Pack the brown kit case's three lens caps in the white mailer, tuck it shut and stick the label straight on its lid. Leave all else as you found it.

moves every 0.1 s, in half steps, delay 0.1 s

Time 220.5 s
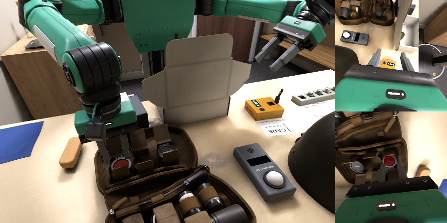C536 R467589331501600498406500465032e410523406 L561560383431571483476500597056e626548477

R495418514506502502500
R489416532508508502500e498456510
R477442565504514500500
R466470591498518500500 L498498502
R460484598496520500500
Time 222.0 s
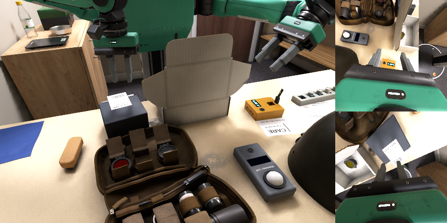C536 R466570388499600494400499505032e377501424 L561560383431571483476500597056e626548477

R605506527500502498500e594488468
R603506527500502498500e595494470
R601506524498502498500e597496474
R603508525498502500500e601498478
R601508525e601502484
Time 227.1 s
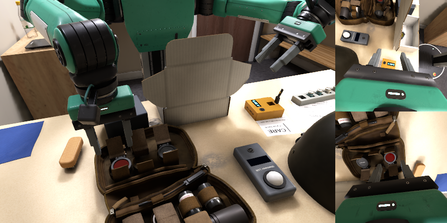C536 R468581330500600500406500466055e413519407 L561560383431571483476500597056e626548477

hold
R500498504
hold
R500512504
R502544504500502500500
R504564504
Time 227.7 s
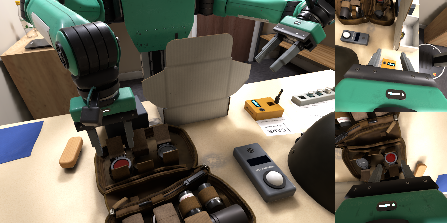C536 R468583330500600500406500466055e413520407 L561560383431571483476500597056e626548477

R502558502500502500500
R500542502
R498528504
R498518504
R498508502
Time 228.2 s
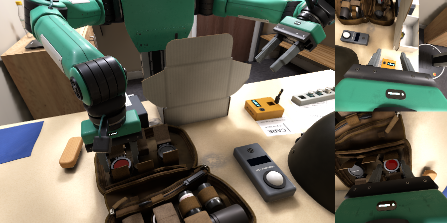C536 R469596331500600500406500467055e413526405 L561560383431571483476500597056e626548477

hold
hold
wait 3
R496494502
hold
hold
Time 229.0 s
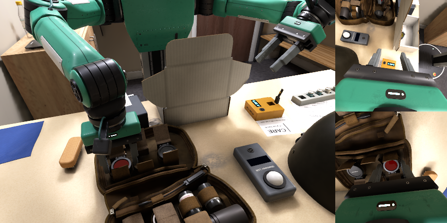C536 R469597330500600500406500467055e413527405 L561560383431571483476500597056e626548477

hold
R498498504500500500493
R498500504
R498504504
R498506502
R498504502
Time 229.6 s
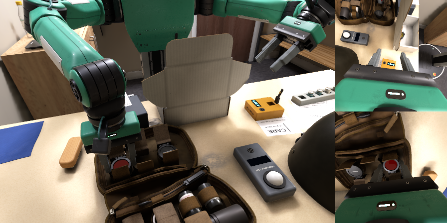C536 R468597331500600500406500467048e413527405 L561560383431571483476500597056e626548477

hold
hold
R498502502500500500484
hold
hold
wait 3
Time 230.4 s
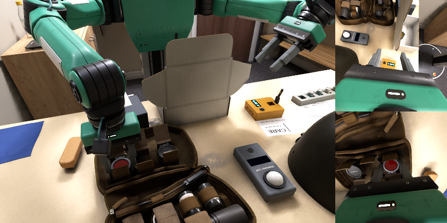C536 R468597331501600500406501467048e412527405 L561560383431571483476500597056e626548477

hold
hold
R498496502e510498500
R498488504498500500500e506488500
R498476504494500500500e496484502
R498470506492500498500
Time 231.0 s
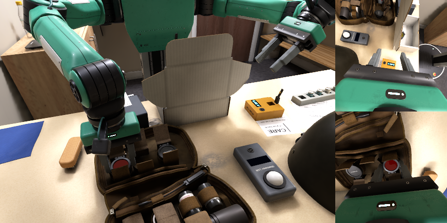C536 R468597331500600500406500467046e412526406 L561560383431571483476500597056e626548477

R496468510492500498500
R495462514
R495442514502502500500
R493416514508502502500
R488416534508506502500
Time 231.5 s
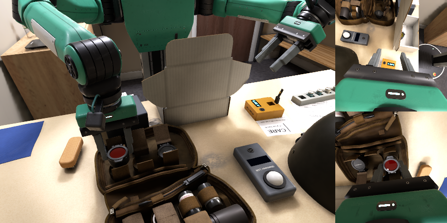C536 R468587333501600495406500467046e407519407 L561560383431571483476500597056e626548477

R475440565504512500500
R464468588500518500500
R460480596498520500500e414466534
R462486598498520500500e420470538
R462488598498520500500e424480539
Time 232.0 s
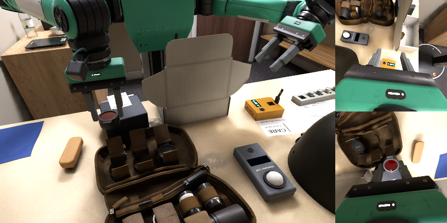C536 R461573350500600497402499479046e391508414 L561560383431571483476500597056e626548477

R463490600498522500500e428486539
R469490601498522498500e434488539
R490492600498520500500e457486530
R522494593498518500500e489484514
R559498577498514500500e526480493
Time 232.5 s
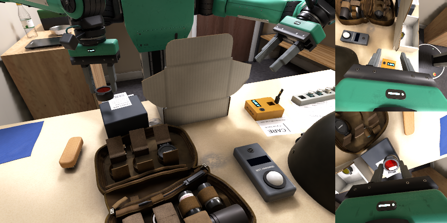C536 R453570376500600494400500498046e372503425 L561560383431571483476500597056e626548477

R586504554500508500500e559482475
R598506536500504500500e580484466
R603508529500504498500e590484466
R601508527
R601506525500502498500
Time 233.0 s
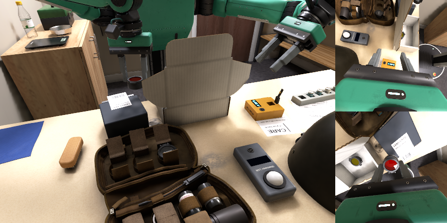C536 R475571390499600494400499506046e387498420 L561560383431571483476500597056e626548477

R601506524498502500500
R601506524498502500500
R603506525498502498500e601498486
R599506524500502498500e600498492
R599506524500502498500
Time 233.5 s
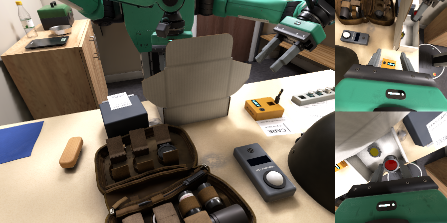C536 R503573396499600493400499508046e413496414 L561560383431571483476500597056e626548477

R599506524498504498500
R577504519
R536500510
hold
hold
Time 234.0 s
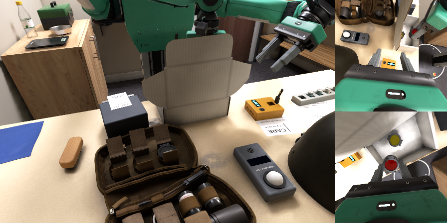C536 R525575401499600493401500510046e434498414 L562560383431570483476500597056e626548477

hold
hold
R498534500
R496568500
R496584500500498500500e515538487
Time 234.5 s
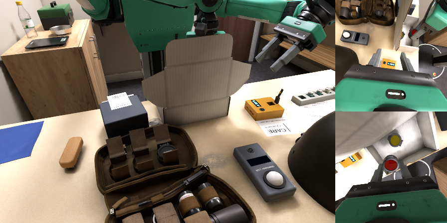C536 R524578401500600492401500510046e434499413 L562560383431571483476500597056e626548477

R498578498500498500500
R500564490
R501546480
R501522484
hold
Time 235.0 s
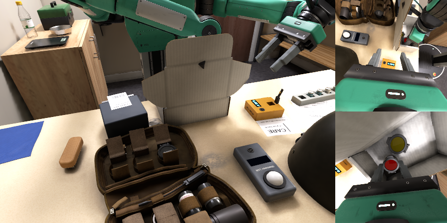C536 R525597399499600493400500509046e437508410 L562560383431571483476500597056e626548477

hold
hold
R498498500500500500510
R498498500500500500509
hold
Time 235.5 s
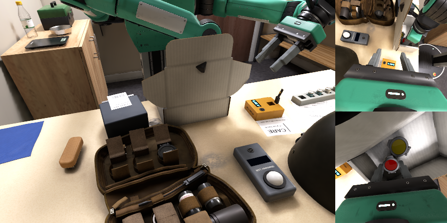C536 R525598398499600493400500509052e438509410 L562560383431571483476500597056e626548477

R498496502
R498490502
R498452502
R496412502
R488392501
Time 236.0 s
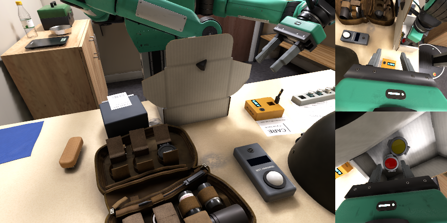C536 R525594398499600493400500509055e437507410 L562560383431571483476500597056e626548477

R472398497e467452515
R440428491e442464509
R413460486502498500500e418482504
R395482481502496500500e404494504
R391490481
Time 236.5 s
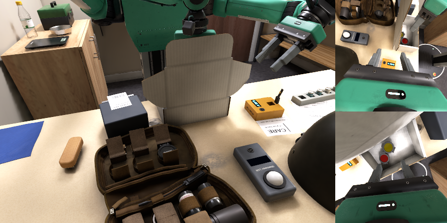C536 R513573396499600493400500509055e423496414 L562560383431571483476500597056e626548477

R391494483500498500500
R393496483
R391494481502498502500e407508520
R393494481502496502500e411508524
R393494483e411516526
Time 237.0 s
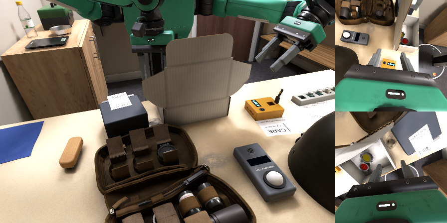C536 R484571390500600493400500506055e395497417 L561560383431571483476500597056e626548477

R395494479500498500500e415518530
R399494465500496500500e427520529
R412494450502492502500e447522520
R445496427502488502500e488518497
R478498407502486502500e525516477
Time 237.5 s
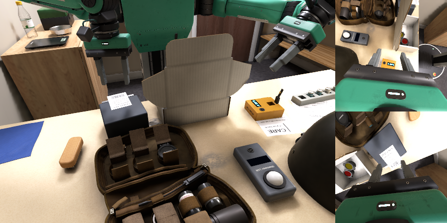C536 R457569381500600494400500502055e374502425 L561560383431571483476500597056e626548477

R507498396502486502500e556514462
R527500399502486500500e574514457
R542502406502486500500
R556506410502484500500
R573514427500482500500
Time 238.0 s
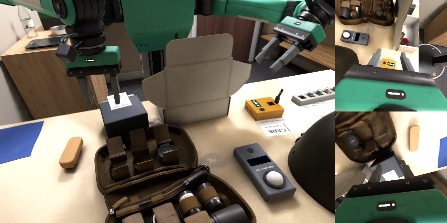C536 R459570355500600497401500488055e387506417 L561560383431571483476500597056e626548477

R586522446500482500500
R598526468500484500500
R605530483500486500500
R609534491500486500500
R602532495502486500500
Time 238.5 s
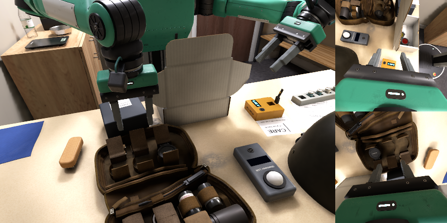C536 R481576341500600499404500473055e414514408 L561560383431571483476500597056e626548477

R564520499
R522506503498496500500
hold
hold
R500532502e510514498
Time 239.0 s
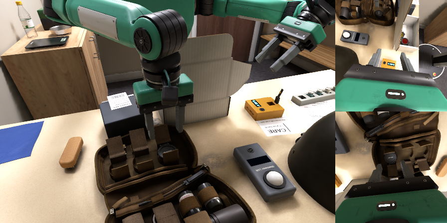C536 R495581340500600500406500467055e428518407 L561560383431571483476500597056e626548477

R502562504
R500566504
R498546502
R498532502
R498522502
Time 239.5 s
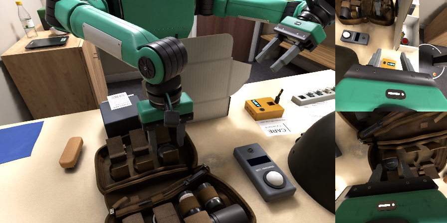C536 R496593340500600500406500467055e429523406 L561560383431571483476500597056e626548477

R498512504
hold
R498498502
hold
R498498502500500500492
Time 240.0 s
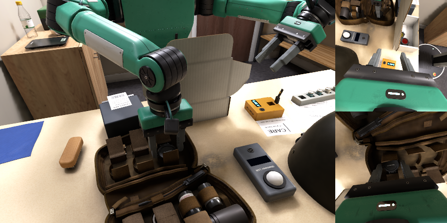C536 R496597341500600500406500467055e429525405 L561560383431571483476500597056e626548477

hold
hold
R498500502
hold
R498504502
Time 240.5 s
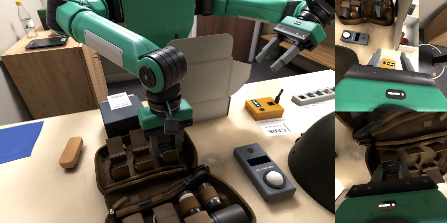C536 R496597341500600500406500467048e429525405 L561560383431571483476500597056e626548477

R498506502
R498506502
hold
hold
R498502502500500500490
R498502502500500500490
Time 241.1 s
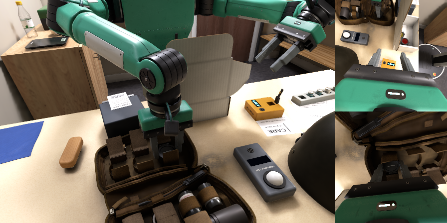C536 R496597341500600500406500467048e429526405 L561560383431571483476500597056e626548477

R498502502500500500490
hold
R498500502
R498492504
R498482504
R496472504498500498500
R496470508
